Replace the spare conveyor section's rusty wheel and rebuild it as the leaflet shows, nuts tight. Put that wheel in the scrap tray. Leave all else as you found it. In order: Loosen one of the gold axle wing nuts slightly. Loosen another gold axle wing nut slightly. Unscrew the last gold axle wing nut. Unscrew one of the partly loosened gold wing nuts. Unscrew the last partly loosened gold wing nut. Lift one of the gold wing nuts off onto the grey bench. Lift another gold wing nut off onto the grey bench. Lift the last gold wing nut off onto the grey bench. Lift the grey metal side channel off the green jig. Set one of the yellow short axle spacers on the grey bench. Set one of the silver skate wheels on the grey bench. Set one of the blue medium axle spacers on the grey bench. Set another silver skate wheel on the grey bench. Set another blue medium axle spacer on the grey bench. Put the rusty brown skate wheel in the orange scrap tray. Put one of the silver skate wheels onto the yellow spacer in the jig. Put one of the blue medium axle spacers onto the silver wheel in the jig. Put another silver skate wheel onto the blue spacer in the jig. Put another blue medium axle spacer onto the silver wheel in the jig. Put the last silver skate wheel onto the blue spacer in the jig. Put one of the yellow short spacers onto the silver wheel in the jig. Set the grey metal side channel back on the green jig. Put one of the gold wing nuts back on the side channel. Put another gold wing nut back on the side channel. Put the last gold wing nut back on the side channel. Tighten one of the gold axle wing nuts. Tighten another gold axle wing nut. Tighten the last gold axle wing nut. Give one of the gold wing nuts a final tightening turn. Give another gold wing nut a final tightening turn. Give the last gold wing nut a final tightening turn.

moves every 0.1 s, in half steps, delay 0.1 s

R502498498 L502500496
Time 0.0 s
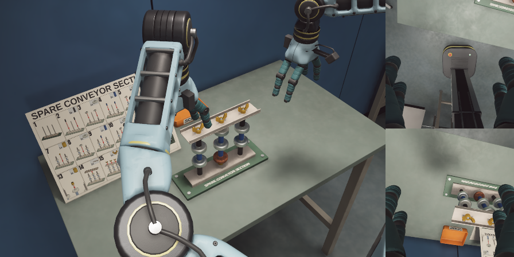C544 R561654447500600500429500430111t519434631i519566631m481566631r481434631e628585413 L486632377500600500572500570112t519566631i519434631m481434631r481566631e484608307

R500498498500500502500
R500498502502504508500
R495494510501510520500e520502499 L500498498
R493490518500518534500e538502498
R488484527501524550500e558506497
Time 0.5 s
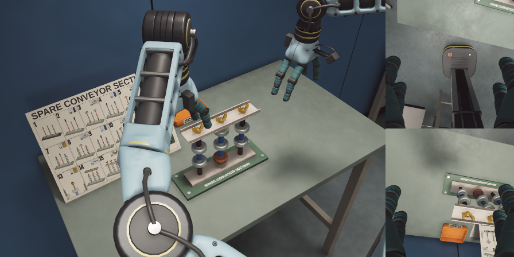C544 R560654448495600500427497432111t519434631i519566631m481566631r481434631e630585412 L486633377500600500572500570112t519566631i519434631m481434631r481566631e483608307

R486474537500532566500e576512496
R482462543499540580500e592522495
R479446549497548594500e603534494
R481430553494556604500e609548494
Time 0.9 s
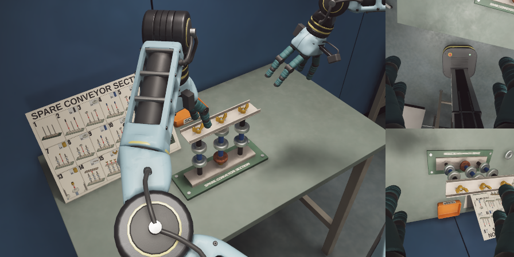C544 R557650455460592504422469445111t519434631i519566631m481566631r481434631e643586412 L486632377500600500572500570112t519566631i519434631m481434631r481566631e484608307

R487416557489562614500e609566494
R497406558483566619500e602584498
R511406555475568621500
R523414549467570618500
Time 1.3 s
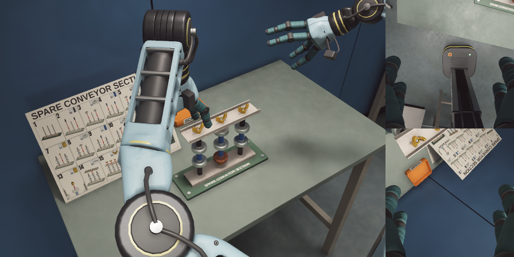C544 R553636465417550523445421474111t519434631i519566631m481566631r481434631e662596410 L486632377500600500572500570112t519566631i519434631m481434631r481566631e484608307

R534430540459570616500
R536438534443566615500e533638524
R526446532424554610500e506650536
R508464527406538601500e473652547
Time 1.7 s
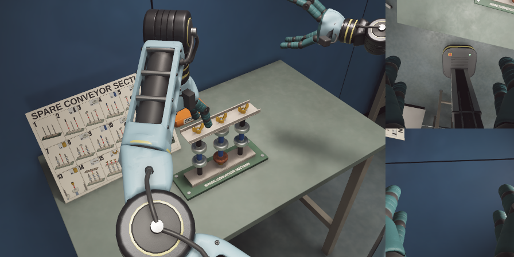C544 R558621475416498554508401508111t519434631i519566631m481566631r481434631e673616411 L486632377500600500572500570112t519566631i519434631m481434631r481566631e484608307

R485516517391524586500e451640545
R458588492376518567500e433624542
R436644460371512545500e428604536
R428658428378506525500e424582530
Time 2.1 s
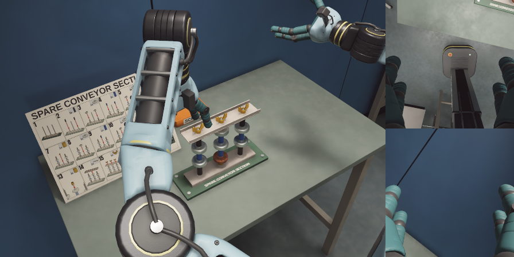C544 R557622479432498573560442555111t519434631i519566631m481566631r481434631e667639419 L486632377500600500572500570112t519566631i519434631m481434631r481566631e484608307

R433638410399500508500e433560522
R447602413426498500500e445542517
R466564434452498497500e459524512
R482532461474498499500e476512507
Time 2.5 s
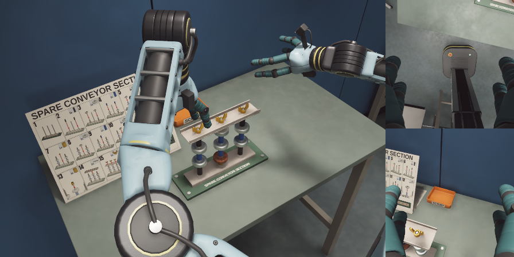C544 R545648466432536564566492575111t519434631i519566631m481566631r481434631e656651423 L486632377500600500572500570112t519566631i519434631m481434631r481566631e484608307

Re490508501
hold
R502498498
hold
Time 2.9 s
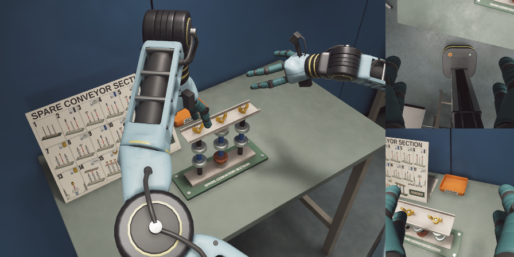C544 R543652461432544558565501576111t519434631i519566631m481566631r481434631e653653423 L486632377500600500572500570112t519566631i519434631m481434631r481566631e484608307

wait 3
R502496496
R502496494
hold
hold
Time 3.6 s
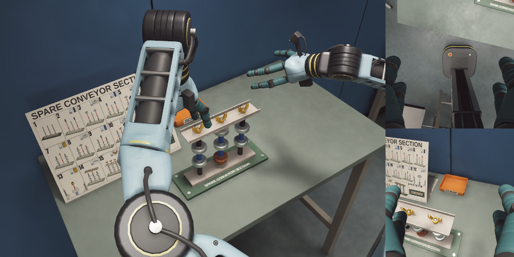C544 R543652461432544558565500576111t519434631i519566631m481566631r481434631e653653423 L486632377500600500572500570112t519566631i519434631m481434631r481566631e484608307

hold
L514506507500514500500t500492500i500508500m500508500r500492500e506496506
L527512518500530500500t500488500i500512500m500512500r500488500e511490511
L544520533500550500500t500488500i500512500m500512500r500488500e521480521
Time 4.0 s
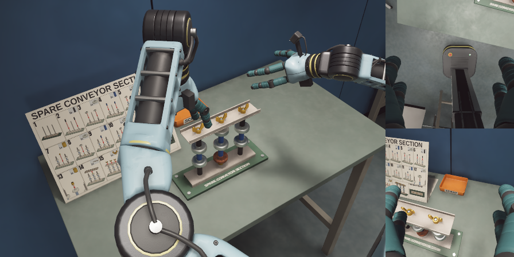C544 R543652461432544558565500576111t519434631i519566631m481566631r481434631e653653423 L486633378500600500573500568112t519564631i519435631m481435631r481565631e484608307

L558524543500566500500t500489500i500511500m500511500r500489500e530472532
L565528552502576500500t500489500i500511500m500511500r500489500e532484542
L567530554502580500500t500489500i500511500m500511500r500489500e531500550
L567532554502580500500t500489500i500511500m500511500r500489500e531512556
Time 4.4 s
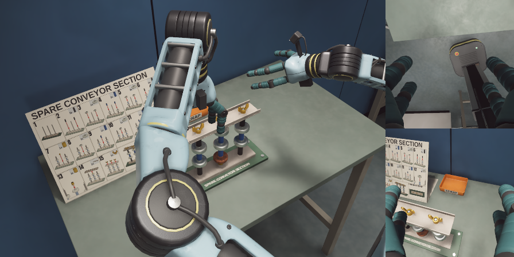C544 R543652461432544558565500576111t519434631i519566631m481566631r481434631e653653423 L495637385500600499592500538083t519549631i519449631m481449631r481551631e488604312

L567532554500580500500t500489500i500511500m500511500r500489500
L567532554502580498500t500489500i500511500m500511500r500489500
L569532554502580498500t500495500i500511500m500511500r500489500
L567532552502580498500t500495500i500505500m500505500r500495500
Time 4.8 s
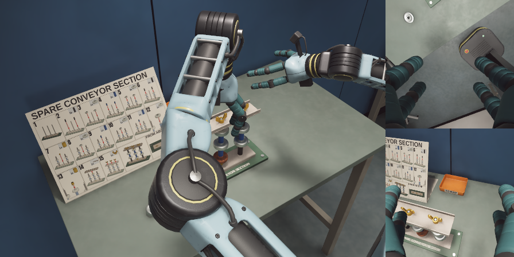C544 R543652461432544558565500576111t519434631i519566631m481566631r481434631e653653424 L507643395500600499599500490057t519535631i519462631m481462631r481538631e494606322

L565532550502578500500t500499500i500501500m500501500r500499500
L556526541502566500500t500493499i500508499m500508499r500493499
L544520533502552500500t500499500i500501500m500501500r500499500
L525510517502530500500t500495499i500508499m500508499r500491499
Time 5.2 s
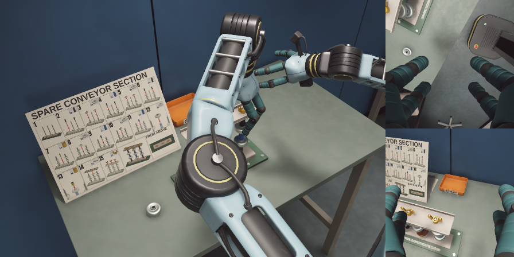C544 R543652461432544558565500576111t519434631i519566631m481566631r481434631e653653424 L518648405500600500584500446047t519531631i519468631m481468631r481532631e502610332

Lt500502500i500499500m500499500r500501500
Lr500501500
hold
L500500496500500500500
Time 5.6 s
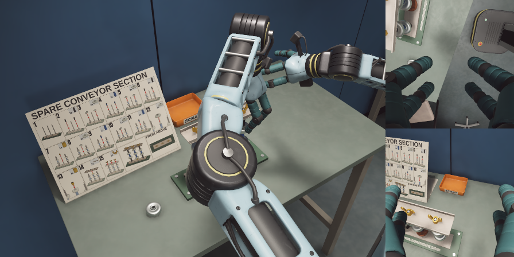C544 R543652461432544558565500576111t519434631i519566631m481566631r481434631e653653424 L522650408500600500576500435042t519530631i519471631m481471631r481529631e505611334

hold
hold
hold
L500498494 B506500494
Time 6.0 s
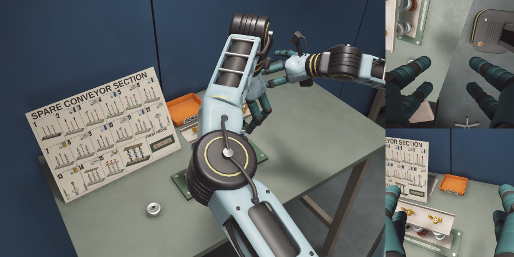C544 R543652461432544558565500576111t519434631i519566631m481566631r481434631e653653424 L522650408500600500576500435044t519531631i519470631m481470631r481530631e505611334

B516500483
B527499472
B537498463
B544498455
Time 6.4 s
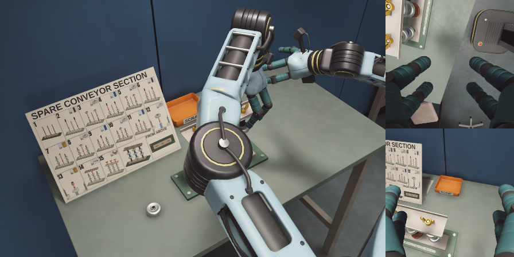C544 R547651467434543562569500573111t519434631i519566631m481566631r481434631e654653425 L523649414500600500573501432044t519531631i519470631m481470631r481530631e502611343

B548498450
B548498450
B546497452
B541498457
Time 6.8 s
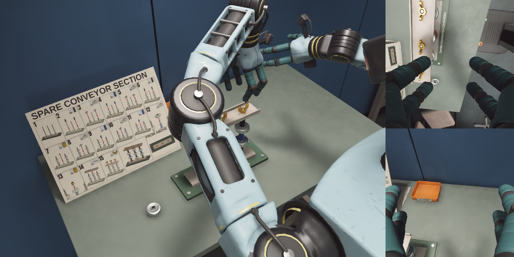C544 R556653489444544570578501563111t519434631i519566631m481566631r481434631e657653431 L524650440500600500563500422044t519531631i519470631m481470631r481530631e495611371

B534499465
B524499476
B513499487
hold
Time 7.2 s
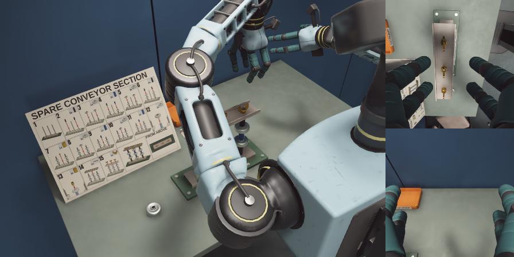C544 R566653504451544575584501554111t519434631i519566631m481566631r481434631e660653435 L530650459500600500554500416044t519531631i519470631m481470631r481530631e492610392

hold
hold
hold
hold
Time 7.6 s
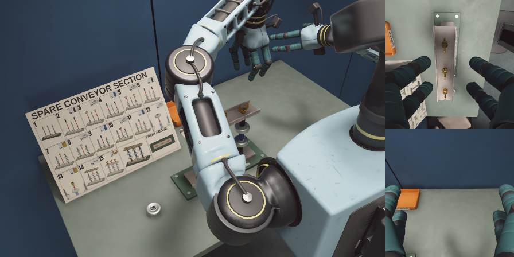C544 R567652503452543576585500553111t519434631i519566631m481566631r481434631e660653436 L530649458500600500553500415044t519531631i519470631m481470631r481530631e492610394

hold
hold
hold
R500496494
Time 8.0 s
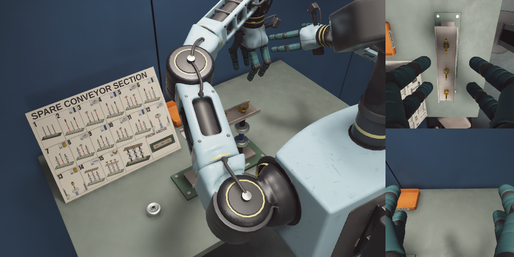C544 R566652505452544576585501553111t519434631i519566631m481566631r481434631e660653436 L530650460500600500553500415044t519531631i519470631m481470631r481530631e492611394

hold
hold
hold
hold
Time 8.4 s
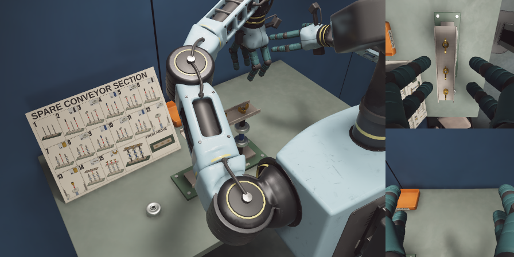C544 R567652504452544576585500553111t519434631i519566631m481566631r481434631e660653436 L530650459500600500553500415044t519531631i519470631m481470631r481530631e492611394

R500508496e498512502 L498508494e502512502
R500524496e498528502 L498524494e504528502
R498544496e498546500 L498544496e504546502
R498558498e500554500 L498558498e502556502
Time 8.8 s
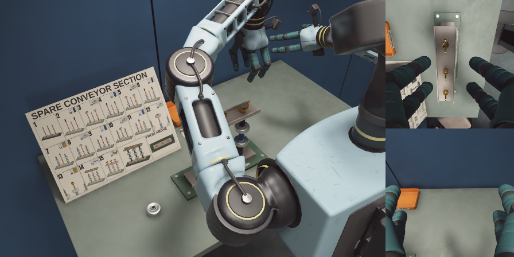C544 R567654504452544576585500553111t519434631i519566631m481566631r481434631e660655436 L530651459500600500553500415044t519531631i519470631m481470631r481530631e492612394

R498564498e500558498 L500564498e500560502
R500558496e500556500 L500558496e500556502
R500550496e498554500 L498552496e502554502
R500544496e498550502 L498546496e504550500
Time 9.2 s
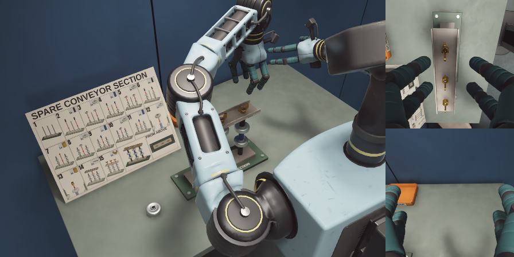C544 R566665504452544576585501553111t519434631i519566631m481566631r481434631e661664435 L530662459500600500553500415044t519531631i519470631m481470631r481530631e492622394

R498534496e496550506 L498536496e508546500
hold
hold
hold
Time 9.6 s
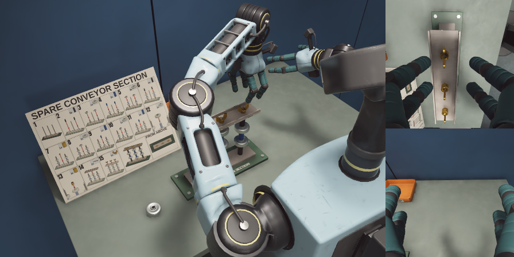C544 R566671504452544576585500553111t519434631i519566631m481566631r481434631e660672436 L530669459500600500553500415044t519531631i519470631m481470631r481530631e492630394

R500500496
hold
hold
L496520502t500493500i500507500m500507500r500493500
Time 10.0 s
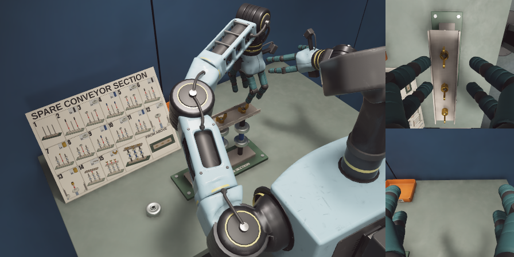C544 R567671504452544576585500553111t519434631i519566631m481566631r481434631e660672436 L530669459500600500553500415044t519531631i519470631m481470631r481530631e492630394

L494538506t500488500i500512500m500512500r500488500
L492558508t500488500i500512500m500512500r500488500
L492564508t500498499i500504499m500504499r500496499
L494560504t500489496i500517494m500517494r500483494
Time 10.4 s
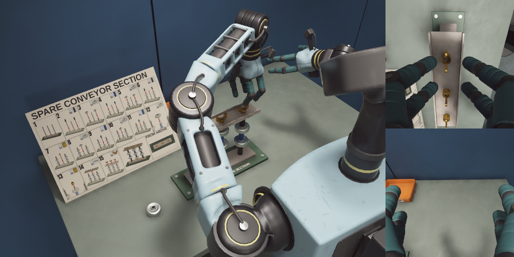C544 R567672504452544576585500553111t519434631i519566631m481566631r481434631e660672436 L529674460500600500553500415025t519521631i519479631m481479631r481521631e492632394

L496548500t500496499i500506498m500506498r500494498
L498530496t500487496i500519493m500519493r500481493
Lt500501503i500496503m500496503r500504503
L500502496t500497500i500506499m500506499r500494499
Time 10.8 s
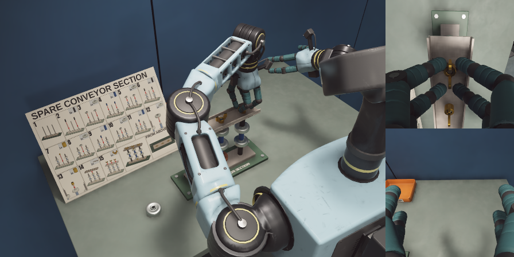C544 R567672504452544576585500553111t519434631i519566631m481566631r481434631e660672436 L529684461500600500553500415007t519513629i519490628m481490628r481510628e490637395

Lt500497499i500507497m500507497r500492497
Lt500503501i500494502m500494502r500505502
Li500491503m500492503r500508503
Lt500506503i500490504m500490504r500509504
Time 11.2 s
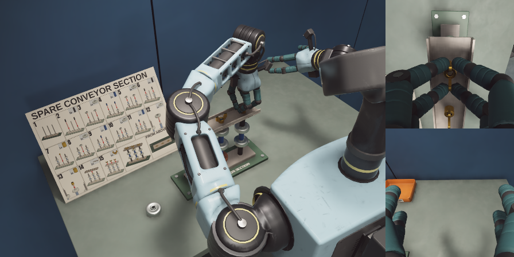C544 R566672504452544576585500553111t519434631i519566631m481566631r481434631e660672436 L529684461500600500554500416002t519510629i519492628m481491628r481509629e490637395

Li500495502m500495502r500505502
L498498494t500501500i500499500m500499500r500501500
hold
L498498494i500501500
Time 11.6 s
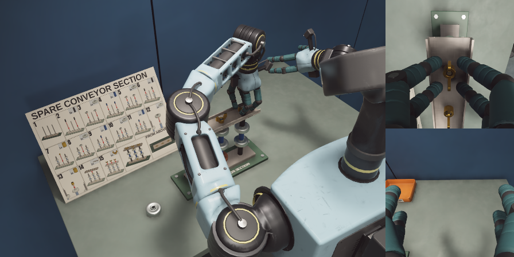C544 R567672504452544576585500553111t519434631i519566631m481566631r481434631e660672436 L529684461500600500553500415016t519516631i519483632m481483632r481516632e490637395

Li500501500
hold
hold
Lt500496500i500505500m500505500r500495500
hold
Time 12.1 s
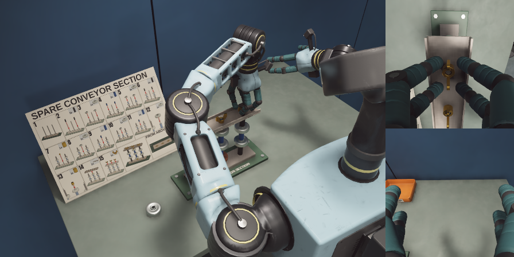C544 R567672504452544576585500553111t519434631i519566631m481566631r481434631e660672436 L529684461500600500553500415015t519516631i519485631m481484631r481515631e490637395

Lt500496500i500505500r500495500
Lt500495500i500505500m500505500r500495500
Li500505500m500505500r500495500
Lt500495500i500501500m500505500r500495500
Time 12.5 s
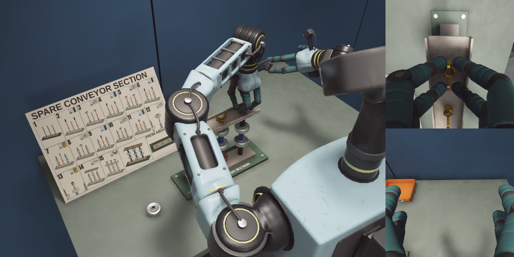C544 R567672504452544576585500553111t519434631i519566631m481566631r481434631e660672436 L529684461500600500553500415005t519511631i519489631m481489631r481510631e490637395

Lt500495500m500499500r500495500
Lt500498499i500506498m500505498r500495498
Lt500489494i500523489m500521489r500481490
Lt500481488i500535477m500535477r500470479
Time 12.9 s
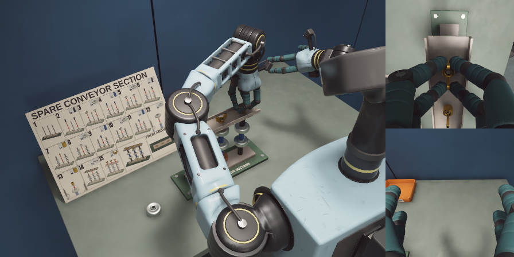C544 R567671504452544576585500553111t519434631i519566631m481566631r481434631e660672436 L529684461500600500553500415001t519507631i519490632m481490632r481506631e490637395

L500498496500490500500t500477484i500539470m500538471r500465472
L500498496500464500500t500477485i500537471m500537472
L500498496500436500500i500536472
L500496494500420500500i500535474r500467474
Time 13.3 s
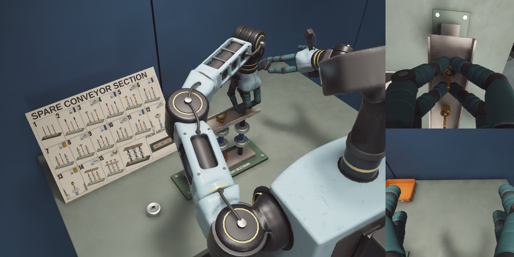C544 R566672504452544576585500553111t519434631i519566631m481566631r481434631e660672436 L528684461500600500563500422000t518507630i519494630m481492631r481505630e490637395

L500496494500414500500i500534474
L500498494502414500500
L500498494502412500500
L500496494502414500500
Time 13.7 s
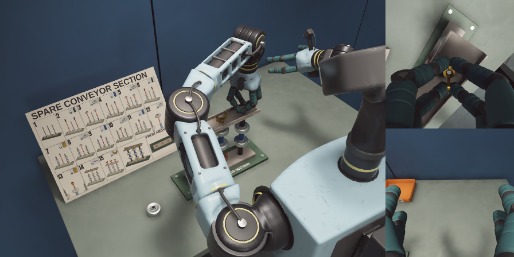C544 R566672504452544576585500553111t519434631i519566631m481566631r481434631e660672436 L529684461500600500593500463000t518507630i519494631m481492631r481505630e490636395

L498496496500424498500
L498498496500452498500
hold
hold
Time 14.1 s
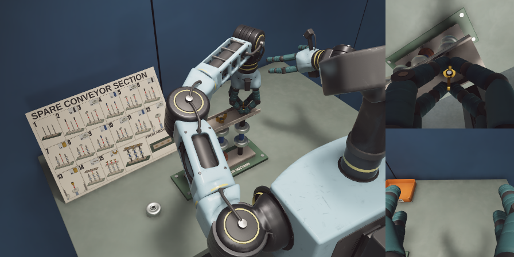C544 R567672504452544576585500553111t519434631i519566631m481566631r481434631e660672436 L529684461500600500600500502000t519507630i519494631m481492631r481505630e490635395

hold
Lt500480488i500531479m500533477r500470479
Lt500491496i500514493m500515493r500486493
Lt500501500i500499500m500499500r500501500
Lt500503500i500497500m500497500r500503500
Lt500504500i500496500m500495500r500504500
Lt500506500i500493500m500494500r500508500
Lt500506501i500491500r500510500
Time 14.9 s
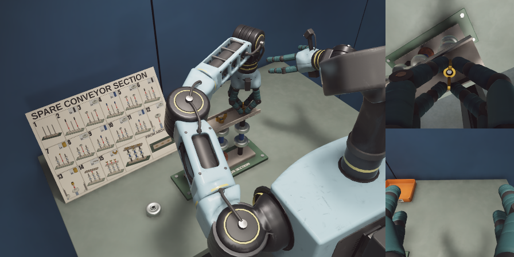C544 R567672504452544576585500553111t519434631i519566631m481566631r481434631e660672436 L529684461500600500600500503002t519510630i519491631m481489631r481508631e490635395

L500498496t500503501i500491500m500497500r500510500
Li500493500r500508500
Li500497500r500503500
Li500501501r500499501
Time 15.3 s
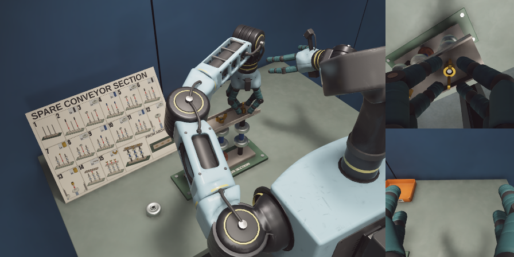C544 R567672504452544576585500553111t519434631i519566631m481566631r481434631e660672436 L529684461500600500600500503016t519515631i519483631m481484631r481518631e490635395

Lr500497501
Lt500501500i500503501
L498500496i500503500r500497500
hold
L498486496
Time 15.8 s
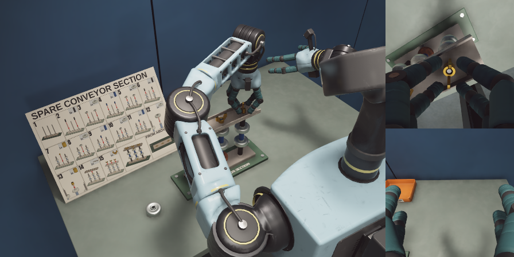C544 R567671504452544576585500553111t519434631i519566631m481566631r481434631e660672436 L529684461500600500600500503016t519515631i519483632m481484631r481516631e490635395

L498470496
L494460494500504500500
L489464489500510500500i500499500r500501500
L477476483500532500500
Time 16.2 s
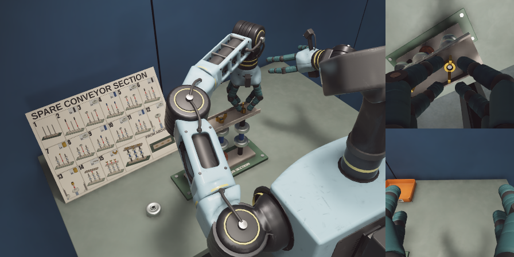C544 R567672504452544576585500553111t519434631i519566631m481566631r481434631e660672436 L528680461500600500600500503014t519516631i519485631m481484631r481515631e490634394

L467488478500558500500
L458498472500580500500
L450500467500592500500
L446502465500596500500
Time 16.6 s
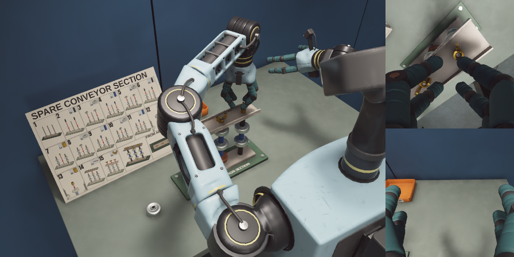C544 R567672504452544576585501553111t519434631i519566631m481566631r481434631e660672436 L524677458500600500596500474015t519516631i519484631m481484631r481516631e485633392

L446502465500594500500
L454500467500582500500
L463500474498564500500
L477500483498540500500
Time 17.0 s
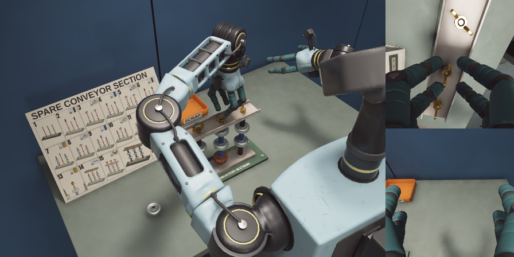C544 R566671504452544576585500553111t519434631i519566631m481566631r481434631e660672436 L514677452500600501567500426015t519516631i519484631m481484631r481516631e475635387

L488500491498520500500
hold
hold
hold
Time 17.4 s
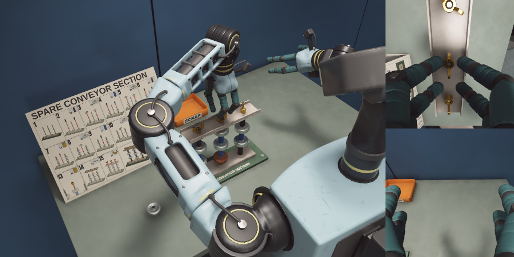C544 R567672504452544576585500553111t519434631i519566631m481566631r481434631e660672436 L512677450500600500553500415015t519516631i519484631m481484631r481516631e473635385

L498512496e500498500
L498524498
L498532498
L500532498
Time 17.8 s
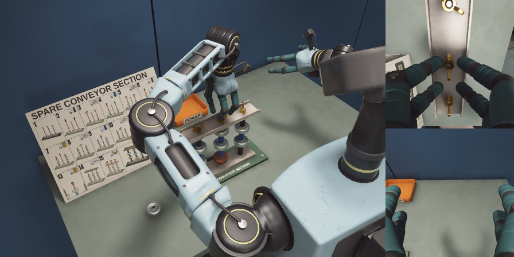C544 R567671504452544576585500553111t519434631i519566631m481566631r481434631e660672436 L512679450500600500553500415015t519516631i519484631m481484631r481516631e472635385

L500522498
hold
L498502496
hold
